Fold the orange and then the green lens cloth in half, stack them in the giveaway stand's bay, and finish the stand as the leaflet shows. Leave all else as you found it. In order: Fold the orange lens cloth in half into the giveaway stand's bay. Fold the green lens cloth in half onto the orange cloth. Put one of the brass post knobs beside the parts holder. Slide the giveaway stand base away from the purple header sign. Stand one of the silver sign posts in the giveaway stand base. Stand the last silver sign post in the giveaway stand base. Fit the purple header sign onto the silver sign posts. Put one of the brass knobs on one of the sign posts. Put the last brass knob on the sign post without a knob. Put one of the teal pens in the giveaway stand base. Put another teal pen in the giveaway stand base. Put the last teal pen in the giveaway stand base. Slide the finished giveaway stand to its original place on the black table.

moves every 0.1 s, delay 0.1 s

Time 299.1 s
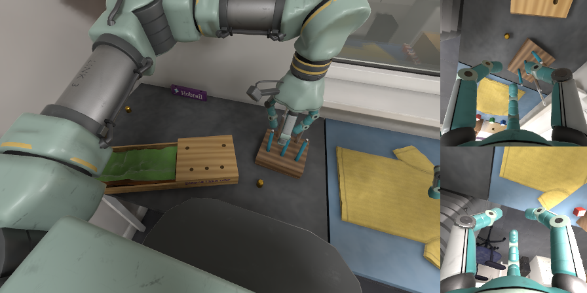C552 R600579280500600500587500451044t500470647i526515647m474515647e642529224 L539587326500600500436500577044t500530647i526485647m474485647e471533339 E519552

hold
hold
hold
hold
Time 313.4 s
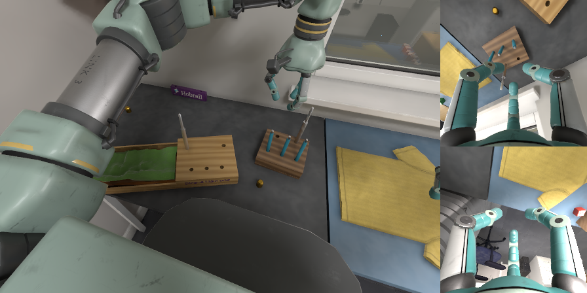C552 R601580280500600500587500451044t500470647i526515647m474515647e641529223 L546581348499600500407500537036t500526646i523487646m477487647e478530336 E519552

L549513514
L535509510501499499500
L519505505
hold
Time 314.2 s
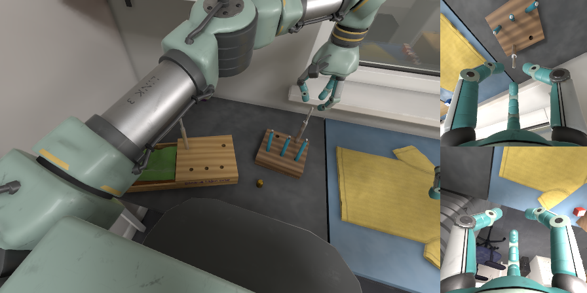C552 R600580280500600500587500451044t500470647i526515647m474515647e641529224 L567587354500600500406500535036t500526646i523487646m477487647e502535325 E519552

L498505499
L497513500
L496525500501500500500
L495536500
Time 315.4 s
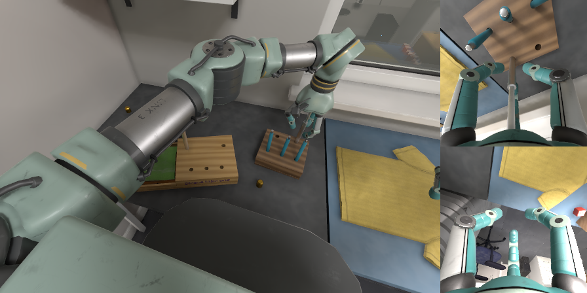C552 R601580280500600500587500451044t500470647i526515647m474515647e641529223 L566615355500600500406500535036t500526646i523487646m477487647e499552329 E519552

hold
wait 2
Lt500496500i496502500m504502500
hold
Lt500496500i496502500m504503500
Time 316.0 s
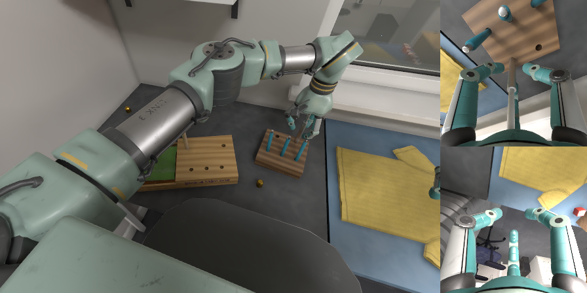C552 R601580280500600500587500451044t500470647i526515647m474515647e641529223 L566616355500600501406500535035t500525646i522487646m478487647e499553329 E519552

Lt500496500i496502500m504503500
Lt500496500i496502500m504503500
Lt500496500i496502500m505502500
Lt500496500i496503500m505502500
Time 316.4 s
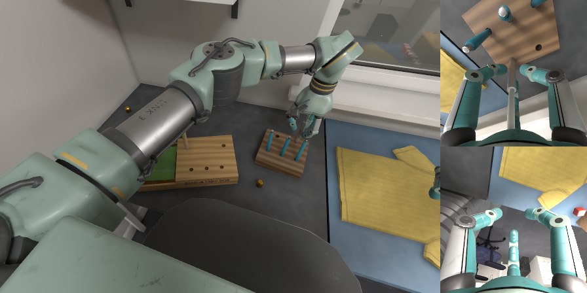C552 R601580280500600500587500451044t500470647i526515647m474515647e641529223 L566616355500600501406500535024t500520646i517490647m483490647e499553329 E519552

Lt500496500i496503500m505502500
Lt500496500i496503500m505503500
Lt500496500i496502500m505503500
Lt500496500i495502500
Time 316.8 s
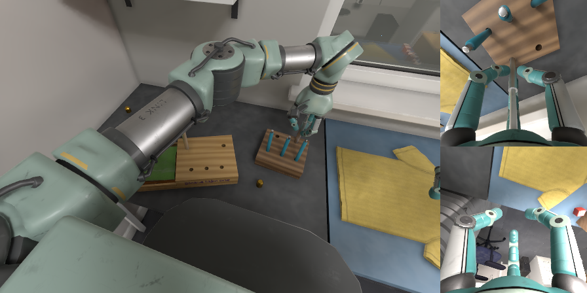C552 R601580280500600500587500451044t500470647i526515647m474515647e641529223 L566616355500600501406500535013t500515646i513493647m488493647e499553329 E519552

Lt500500499i498501499m502501499
Lt500496497i492504495m508505495
Lt500491495i486507491m514508491
Lt500488494i484509490m517509489
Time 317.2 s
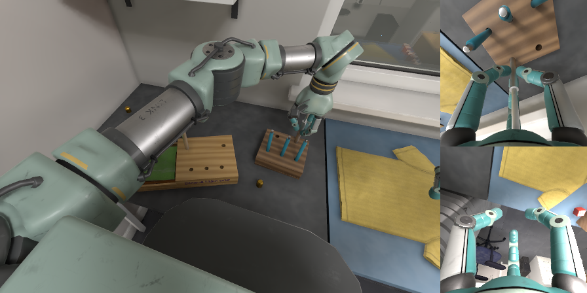C552 R601580280500600500587500451044t500470647i526515647m474515647e641529223 L566616355500600501406500535010t500513646i512494647m489494647e499553329 E519552

hold
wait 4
L498498498
hold
hold
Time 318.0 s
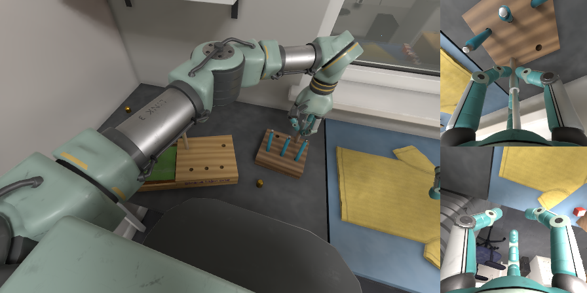C552 R601580280500600500587500451044t500470647i526515647m474515647e641529223 L566616355500600501406500535007t500512645i510494646m490495646e499553329 E519552

L498498499
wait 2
L498493499
L498486499i486509491m517507490
L498474499
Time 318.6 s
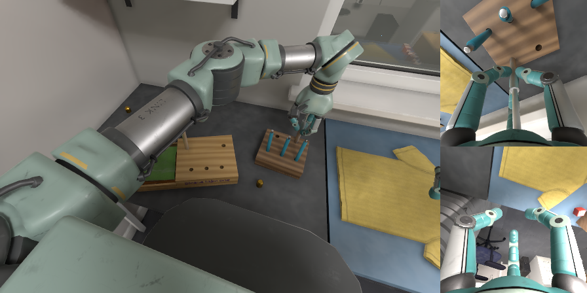C552 R601580280500600500587500451044t500470647i526515647m474515647e641529223 L566615355500600501406500535007t500512645i510494646m490495646e499552329 E519552

L497463498
L492455498500499500500
L485454497500498500500
L469463496500496500500
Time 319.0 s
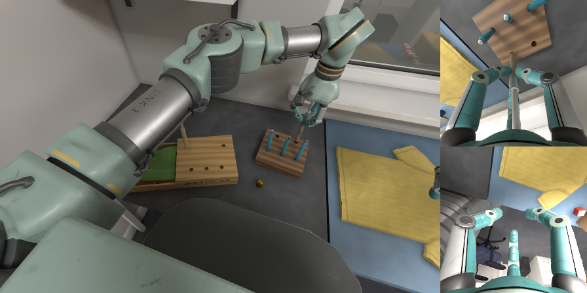C552 R601580280500600500587500451044t500470647i526515647m474515647e641529223 L565603354500600501406500535007t500512645i511494646m490495646e498546330 E519552

L453474495500495500500
L439485494499493500500e437496526
L432492493499492500500
L428496492499491500500
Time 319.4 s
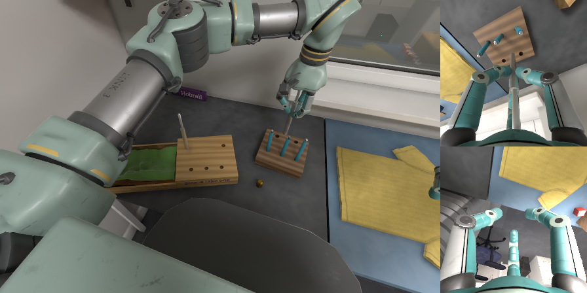C552 R600580280500600500587500451044t500470647i526515647m474515647e641529224 L550595353500600501404500529007t500512645i511494646m490495646e484539336 E519552

L427497492500491500500
L427498492500491501500
L428498492500491501500
L431500493499492500500
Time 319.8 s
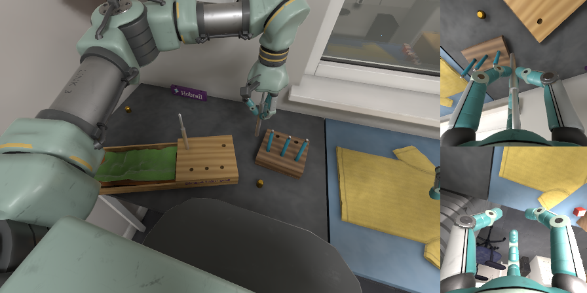C552 R601580280500600500587500451044t500470647i526515647m474515647e641529223 L527595351500600501402500519007t500512645i511494646m490495646e460541342 E519552

L436502494499492500500
L449507495499494500500
L464512496
L480514498500498501500
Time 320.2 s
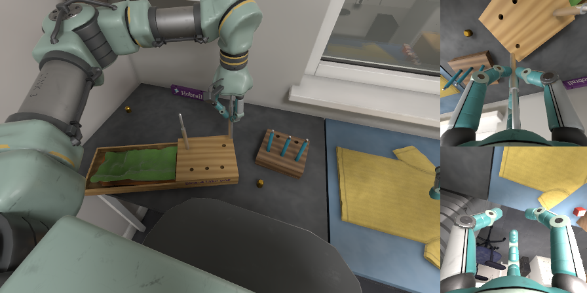C552 R601580280500600500587500451044t500470647i526515647m474515647e642529223 L508596349501600501401501511007t500512645i511495646m490495646e439542341 E519552

L491513499
hold
hold
L499500499
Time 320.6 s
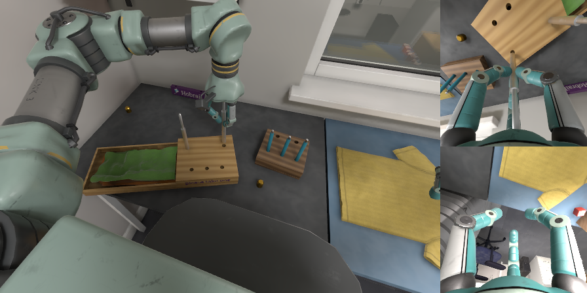C552 R601580280500600500587500451044t500470647i526515647m474515647e642529223 L504600349500600501400500509007t500512645i511494646m490495646e435545341 E519552

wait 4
L500499500
hold
hold
hold
L499501499
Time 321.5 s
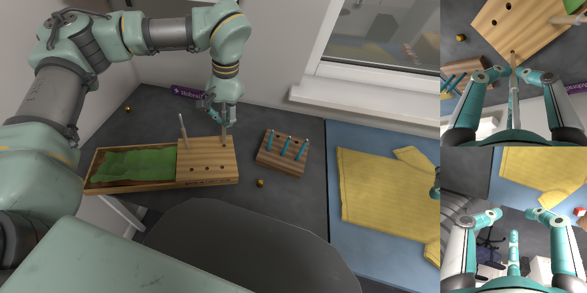C552 R601580280500600500587500451044t500470647i526515647m474515647e642529223 L505601349500600501400500509007t500512645i511494646m490495646e435545341 E519552

L499504498
L499507498
L498509499
L498509499
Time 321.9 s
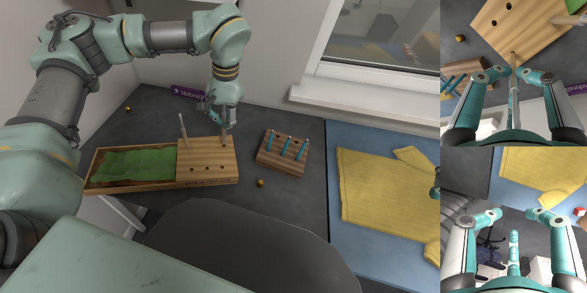C552 R601580280500600500587500451044t500470647i526515647m474515647e642529223 L505602349500600500400500510007t500512645i511494646m490495646e435546341 E519552

L499510499
L499510499
L499511499
L499510499
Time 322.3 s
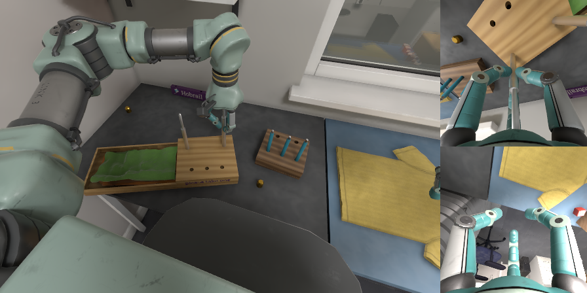C552 R601580280500600500587500451044t500470647i526515647m474515647e642529223 L505606349500600501400500509007t500512645i511495646m490495646e435549341 E519552

L499510499
hold
hold
hold
